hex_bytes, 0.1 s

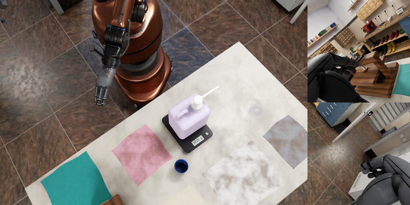R -647 760 581, 0 100 0, -82 0 -58, 81, tips 13 -10 103, 18 89 104, 3 90 105, -11 90 102. L -257 868 356, -26 89 -37, 13 41 90, 81, tips 13 10 103, 18 -89 104, 3 -90 105, -11 -90 102. Camera 2163, -7 94 34, 100 7 0

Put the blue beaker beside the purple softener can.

8008008008008008000008008008008008008008008008008008008007947E28A688A80B711000800800800800800800800800800800800800
